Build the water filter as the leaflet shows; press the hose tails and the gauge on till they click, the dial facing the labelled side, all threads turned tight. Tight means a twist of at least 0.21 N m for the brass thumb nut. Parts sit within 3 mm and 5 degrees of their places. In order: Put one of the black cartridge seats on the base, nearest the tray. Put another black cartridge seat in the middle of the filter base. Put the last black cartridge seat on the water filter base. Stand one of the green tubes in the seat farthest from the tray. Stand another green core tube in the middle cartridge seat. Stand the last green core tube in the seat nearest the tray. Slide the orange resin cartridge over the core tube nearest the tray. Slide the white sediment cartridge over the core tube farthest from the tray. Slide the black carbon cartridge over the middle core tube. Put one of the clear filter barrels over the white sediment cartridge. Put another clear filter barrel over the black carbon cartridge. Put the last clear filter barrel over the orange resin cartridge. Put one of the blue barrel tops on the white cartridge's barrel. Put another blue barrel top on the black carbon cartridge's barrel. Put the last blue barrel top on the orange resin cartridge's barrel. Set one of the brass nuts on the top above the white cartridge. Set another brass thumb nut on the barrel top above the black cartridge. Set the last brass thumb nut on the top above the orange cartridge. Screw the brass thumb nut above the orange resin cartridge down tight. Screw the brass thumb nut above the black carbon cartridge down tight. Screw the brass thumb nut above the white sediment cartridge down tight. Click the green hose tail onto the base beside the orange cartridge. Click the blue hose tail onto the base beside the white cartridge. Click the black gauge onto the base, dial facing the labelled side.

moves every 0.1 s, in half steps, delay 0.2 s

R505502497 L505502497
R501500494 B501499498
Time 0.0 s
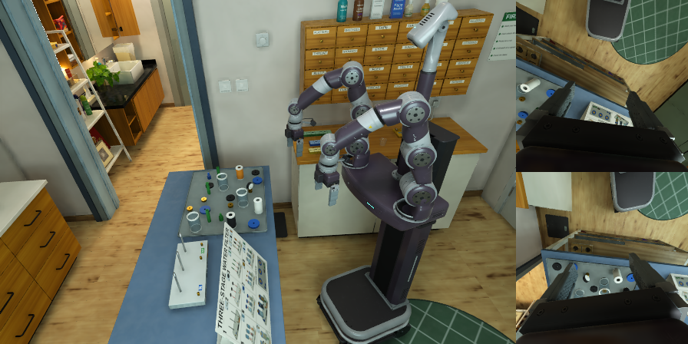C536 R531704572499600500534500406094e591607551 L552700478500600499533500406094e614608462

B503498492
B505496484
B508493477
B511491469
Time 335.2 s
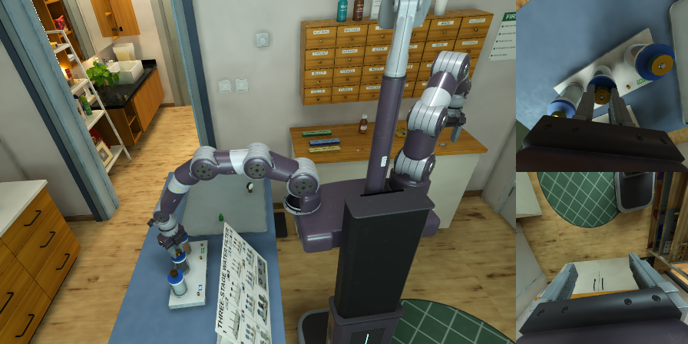C536 R678673525500600500401500490094e646582482 L402743452500600500574500568027e456632451

L506498498500604500500
L504498499500604500500
L503498498500604500500
L503498498500606500500
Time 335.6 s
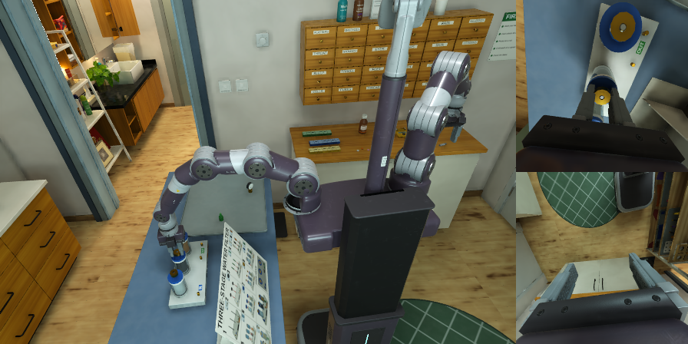C536 R678673525500600500401500490094e646582482 L402743452500600500600500496027e456632451

L503498498500604500500
L503498498500604500500
L503498498500604500500
L503498498500604503500
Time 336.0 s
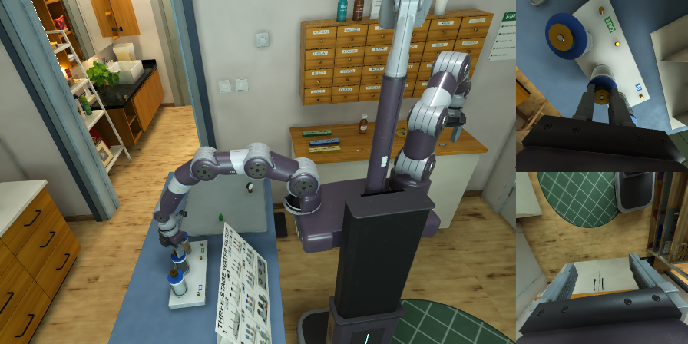C536 R678673525500600500401500490094e646582482 L403743452501600501568500427027e456632451

L502498499500606503500
L502498499500606500500
L502498499500604500500
L503498500500604503500
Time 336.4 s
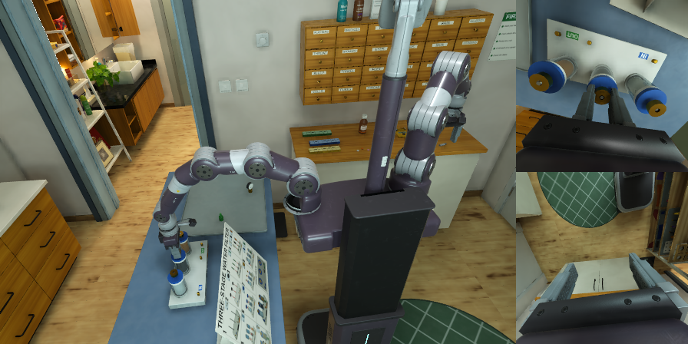C536 R678673525500600500401500490094e646582482 L403743452501600500496500400027e456633451

L503498500500604503500
L503498500501604502500
L503498500500604500500
L503496500500604500500
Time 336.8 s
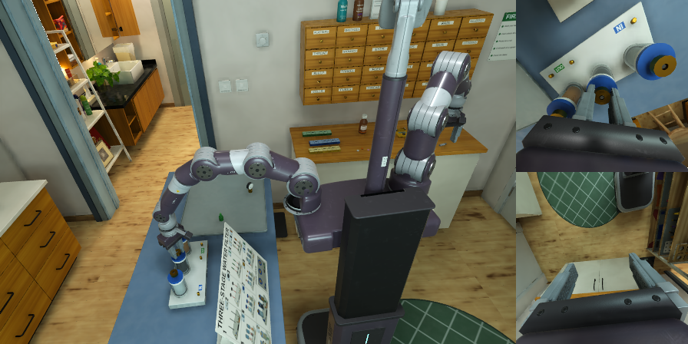C536 R678673525500600500401500490094e646582482 L403743451501600500426501432027e456632451

L503496500501604502500
L503496500501604502500
L504496502501604502500
L504496502501604502500
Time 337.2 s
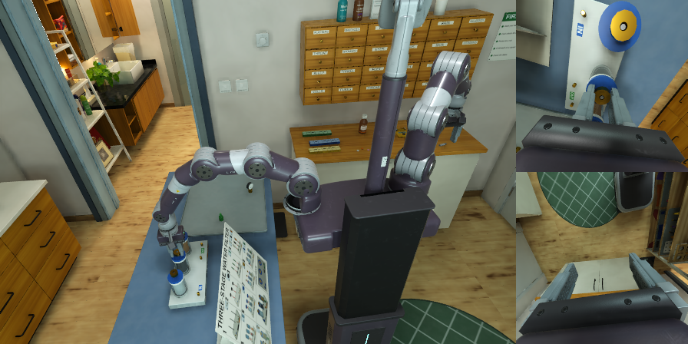C536 R677673525500600500401500490094e646582482 L402744451501600500400501504027e456632451

L506496501501604502500
L506496501501604502500
L506496501498596501500
L506496501500562500500
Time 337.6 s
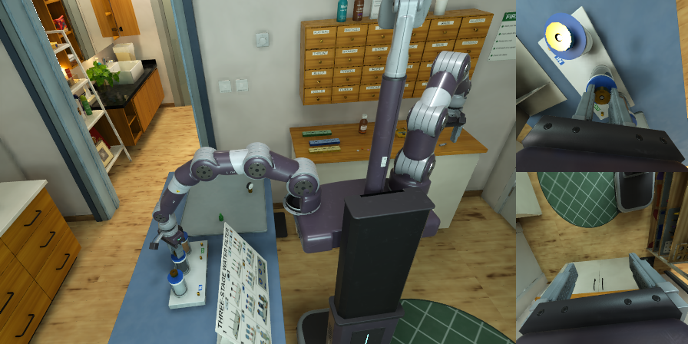C536 R677673525500600500401500490094e646582482 L402744452501600500432501573027e457632451

hold
hold
L506496501501500502500
hold
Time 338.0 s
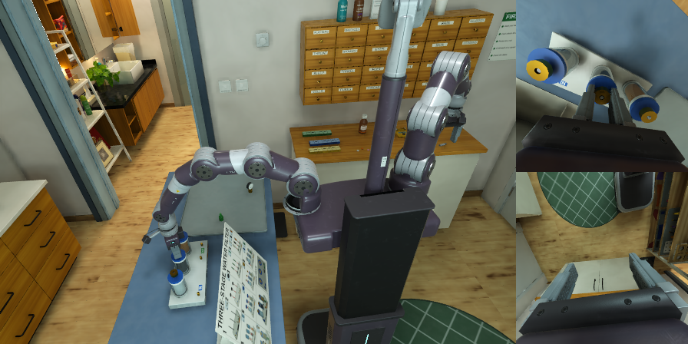C536 R678673525500600500401500490094e646582482 L402744452501600500463500593027e457632451

hold
L506496501500500500510
L506496501500500500508
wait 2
L506500498500492500500
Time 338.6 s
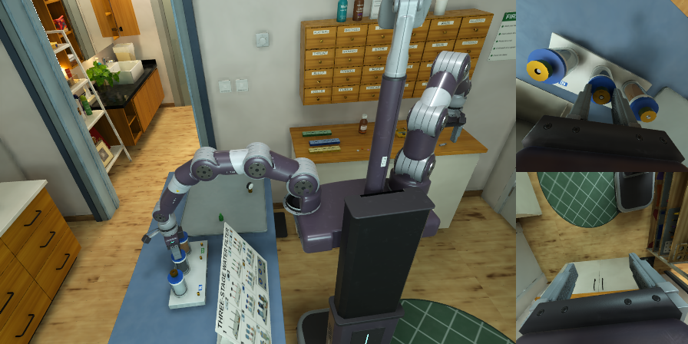C536 R678673525500600500401500490094e646582482 L402743452501600500464500593035e457632451

L506500498498456501500
L507500500500418503500
L507500500501400502500
L507500500500396500500
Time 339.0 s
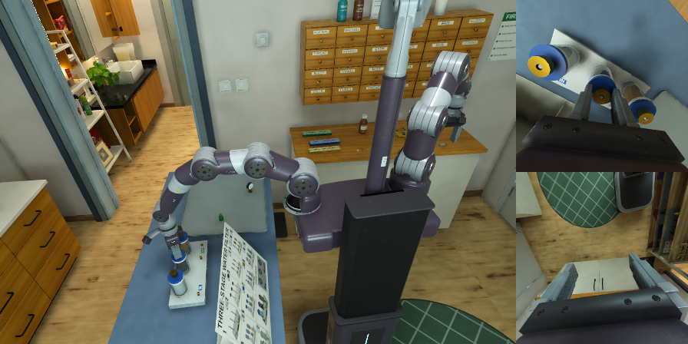C536 R678673525500600500401500490094e646582482 L402743452500600499444501583035e457632451

L507498500500394500500
L506498501500396500500
L504500499500396500500
L504500499500396500500
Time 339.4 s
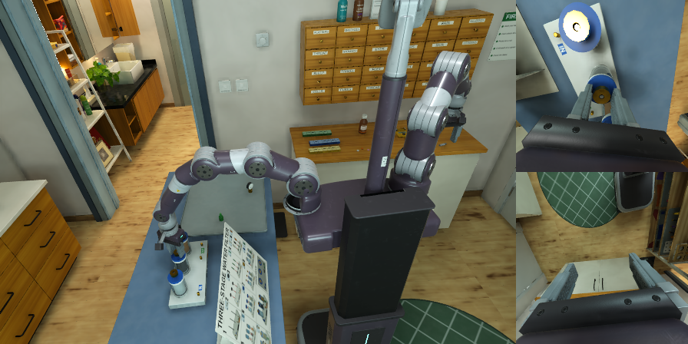C536 R678673525500600500401500490094e646582482 L402743452500600500402500519035e457632451

L507498500500398500500
Re460484475 L507498500500396500500e478550496
L507498500500394500500
L506500501500396500500
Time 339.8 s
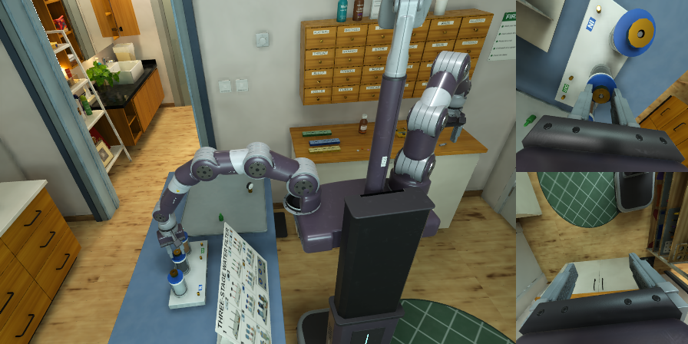C536 R678673525500600500401500490094e646582482 L402743452501600500417500444035e456632451

L504500499500398500500
L507500500500396500500
L507498500501396502500
L506498501501396502500
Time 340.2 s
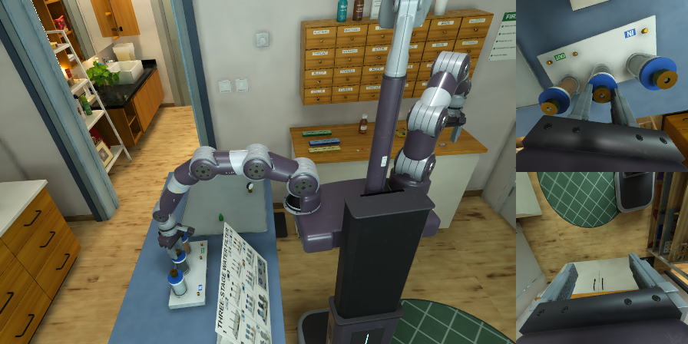C536 R678673525500600500401500490094e646582482 L402743452501600500481500402035e456632451

L504498499500396500500
L504500499500396500500
L506500501500396500500
L507498500500396500500
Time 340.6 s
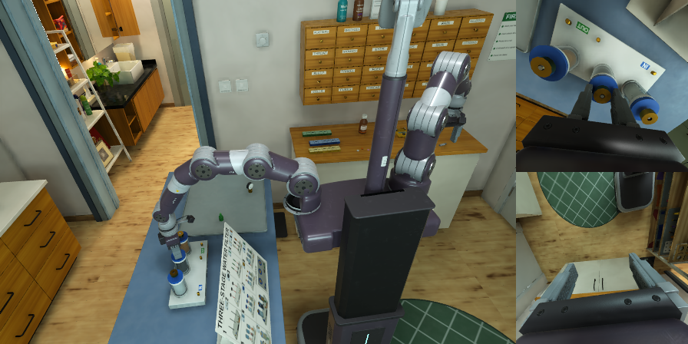C536 R678673525500600500401500490094e646582482 L402743452501600500556500417035e456632451

L507498500500396500500
L506500498498396501500
L504500499498396501500
L506500501501396502500
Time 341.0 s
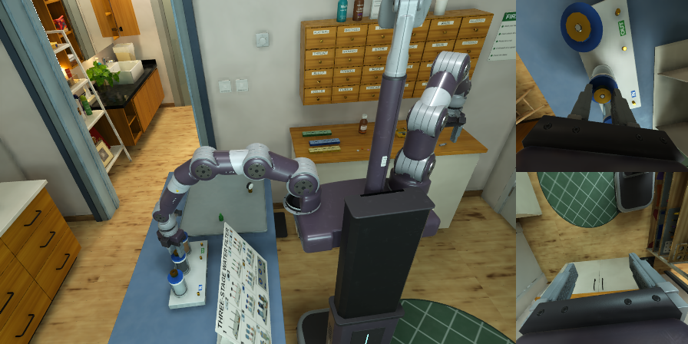C536 R678673525500600500401500490094e646582482 L402743452501600500598499481035e456632451

L507500500501396502500
L507498500500396500500
L506498501500396500500
L506500501500404500500
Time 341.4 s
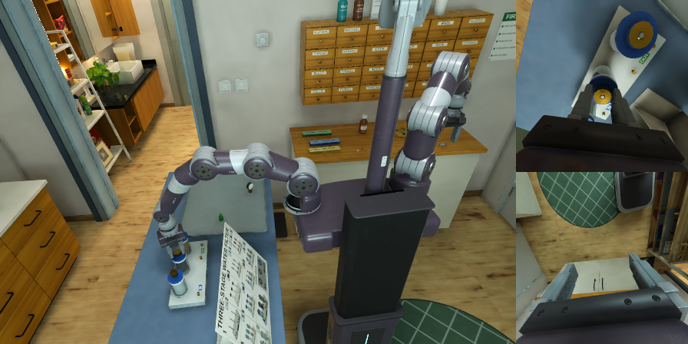C536 R678673525500600500401500490094e646582482 L402743452500600500583500556035e456632451

L504500499500440500500
L506498498498478501500
hold
L506500501500500500495
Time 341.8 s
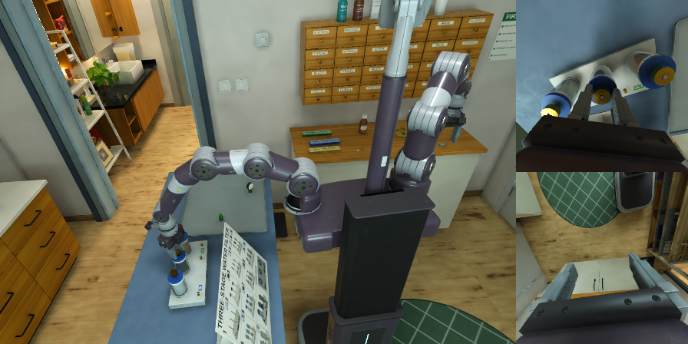C536 R678673525500600500401500490094e646582482 L402743452500600500540500592035e456632451

L506500501
L506498501500502500495
hold
L506498498501500502495
